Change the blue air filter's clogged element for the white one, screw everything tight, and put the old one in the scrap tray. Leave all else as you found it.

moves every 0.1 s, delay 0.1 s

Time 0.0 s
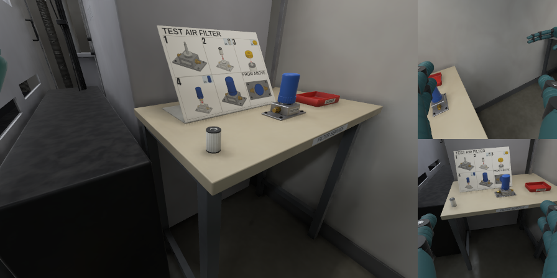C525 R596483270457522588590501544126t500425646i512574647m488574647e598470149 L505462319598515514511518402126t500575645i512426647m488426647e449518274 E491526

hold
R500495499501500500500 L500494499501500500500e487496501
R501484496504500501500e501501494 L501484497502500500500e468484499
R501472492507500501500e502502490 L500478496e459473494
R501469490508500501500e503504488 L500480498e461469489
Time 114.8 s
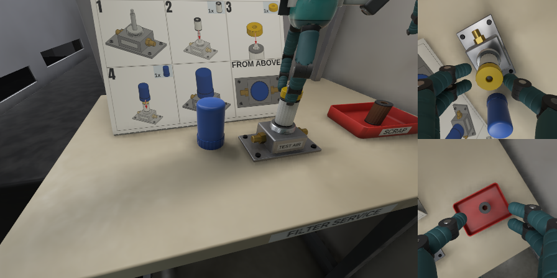C536 R597506337510592537596500472052t500465645i512534647m488534646e628467252 L534529323500600500481500402039t500529645i512472647m488472646e470473285 E500535

L500500500500447500500t500493499i500506499m500506499
L500500500500447500500t500488497i500509498m500509498
L500499500500446500500t500485495i500511497m500511497
L500500501500462500500t500486495
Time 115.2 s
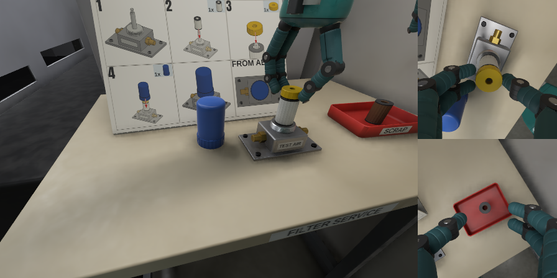C536 R597505337510592537596500472052t500465645i512534647m488534646e628467252 L534528322500600499566500425027t500524644i512480645m488480645e470474285 E500535

L499499502501484500500t500485496i500509498m500508498
Lt500485496
Li500509498m500508498
L499500503500501500500t500485495
L499500503500517500500
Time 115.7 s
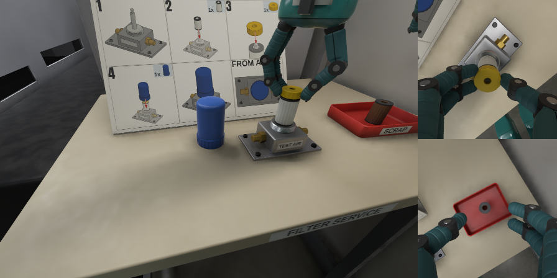C536 R597506337510592537596500472052t500465645i512534647m488534646e628467252 L534528322500600500576500435025t500523645i512481646m488481645e469474285 E500535

L499500502500538500500e500495500
L499500502500549500500
L499500502501553500500
L499500502501553500500
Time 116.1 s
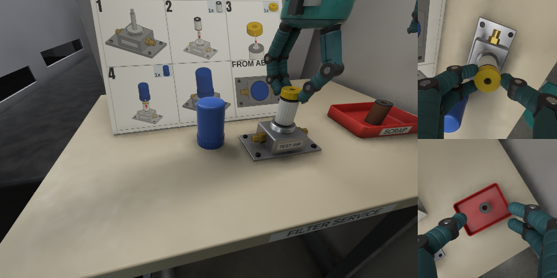C536 R597506337510592537596500472052t500465645i512534647m488534646e628467252 L534528322500600500539500408025t500523645i512481646m488481645e469473285 E500535

L499500502500554500500
L499500502500554500500e500495501
L499500502501554500500
L499500502501553500500
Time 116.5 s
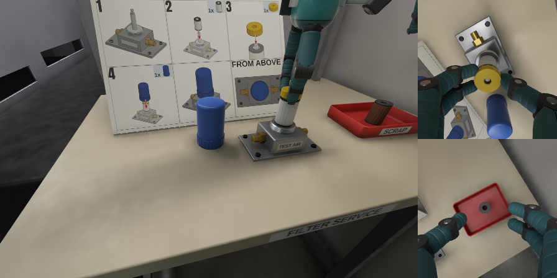C536 R597506337510592537596500472052t500465645i512534647m488534646e628467252 L534528322500600500452500412025t500523645i512481646m488481645e469472286 E500535

L499500502500554501500
L499500502500554501500
L499500502501553500500
L499500502501554500500e498495501
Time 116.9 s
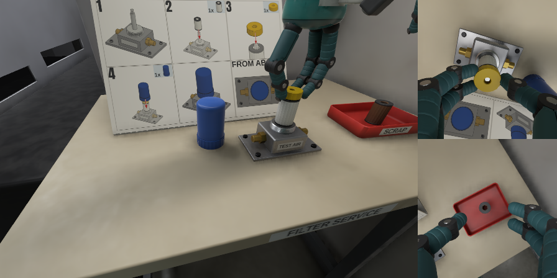C536 R597506337510592537596500472052t500465645i512534647m488534646e628467252 L534528322500600500407500464025t500523645i512481646m488481645e469472285 E500535

L499500502500554500500
L499500502500553500500
L499500502500553500500
L499500502500554500500
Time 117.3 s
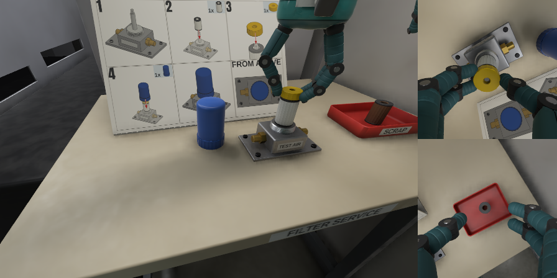C536 R597506337510592537596500472052t500465645i512534647m488534646e628467252 L534529322500600500410500543025t500522645i512480646m488480646e469471286 E500535

L499500502501554500500i500511496m500509497
L499500502501553500500e500495500
L499500501501553500500
L499500501501553500500
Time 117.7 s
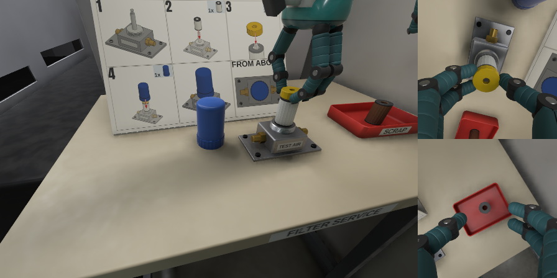C536 R597506337510592537596500472052t500465645i512534647m488534646e628467252 L534528322500600500478500598025t500521645i512480646m488479646e469470286 E500535

L499500501500553501500
L499500501500553501500
L499500501501552500500t500488496i500510497
L498500501501541500500t500495498i500505499m500504499e498497502
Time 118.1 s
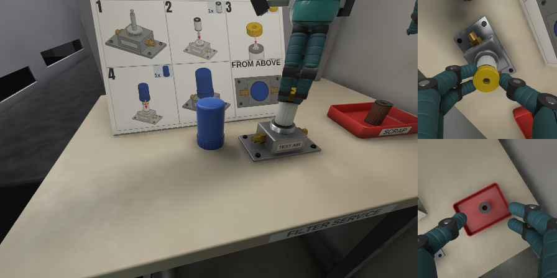C536 R597506337510592537596500472052t500465645i512534647m488534646e628467252 L534529322500600500555500583025t500522645i512480646m488480646e469470285 E500535

L498500501500525500500t500501500i500499500m500499500
L498500502500511500500t500501500i500498500m500498500
Lt500502500i500497500m500497500
Lt500503500i500496500m500496500
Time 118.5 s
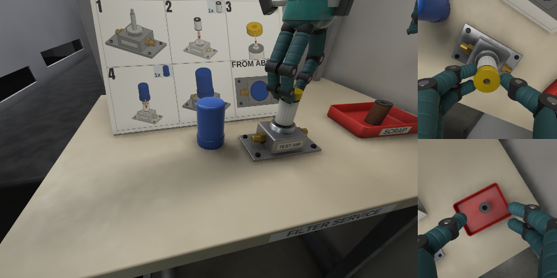C536 R597506337510592537596500472052t500465645i512534647m488534646e628467252 L534529322500600500579500561028t500524645i512479646m488478646e469469286 E500535

L500500500500500500500i500496500
hold
L501500499500484500500t500502500i500498500m500498500
L500500500500461500500i500498500
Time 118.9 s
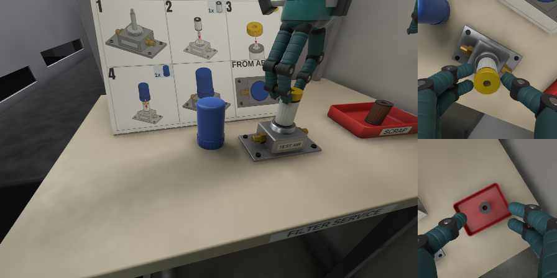C536 R597506337510592537596500472052t500465645i512534647m488534646e628467252 L534529323500600500579500561035t500527645i512475646m488475646e469469286 E500535

L500501500500449500500i500498501m500498501
L500500500500446500500t500501500e500499500
L500500500500446500500
L500499500500447500500
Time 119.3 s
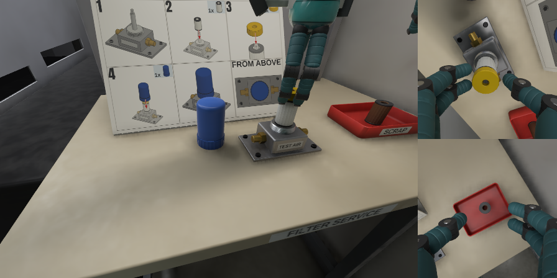C536 R597506337510592537596500472052t500465645i512534647m488534646e628467252 L534529323500600500521500598039t500528645i512473647m488472647e469470286 E500535

L500500499499446500500
L500500500500446500500
L500500500500446500500e499499500
L500500500500446500500
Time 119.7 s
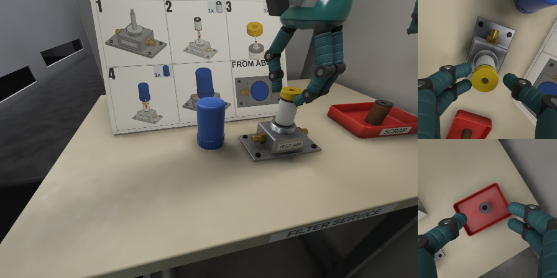C536 R597506337510592537596500472052t500465645i512534647m488534646e628467252 L534529323500600500443500582039t500529645i512472647m488472647e469471285 E500535

L500500500500445500500
L500500500500446499500
L500500500500446499500
L500500500499446500500e501499500
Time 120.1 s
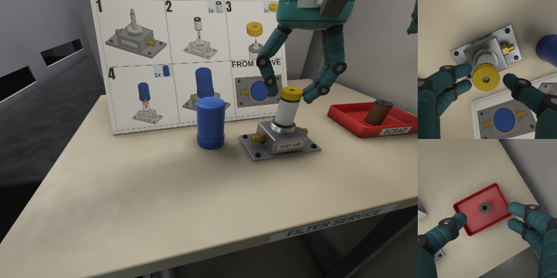C536 R597506337510592537596500472052t500465645i512534647m488534646e628467252 L534529323500600500401500514039t500529645i512472647m488472647e469471285 E500535

L500500500499446500500
L500500500500446500500
L500500500500446500500
L500500500500446500500
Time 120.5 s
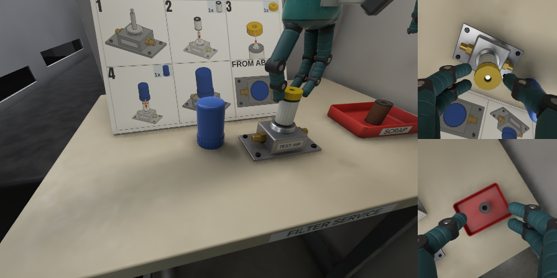C536 R597506337510592537596500472052t500465645i512534647m488534646e628467252 L534529323500600500423500436039t500529645i512472647m488472647e469471285 E500535

L500500500500445500500e500500500
L500500500500445500500t500499500i500502500m500502500
L500500500500446500500t500496499i500503499m500503499
L500501500500446500500t500489497i500509498m500509498
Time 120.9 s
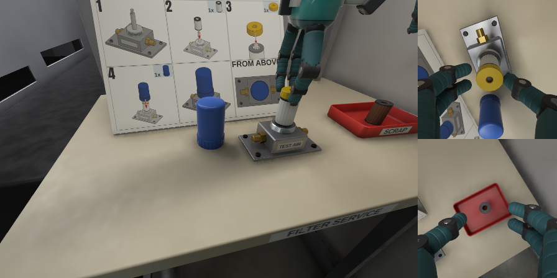C536 R597506337510592537596500472052t500465645i512534647m488534646e628467252 L534528323500600500496500400039t500529645i512473647m488472647e469472285 E500535

L501500500500446500500t500481494i500514496m500514496
L500499501500447500500t500473489i500520493m500520493e500500500
L499499502500462500500t500474489i500517494m500516494
L499499503500484500500t500473488i500519493m500518493
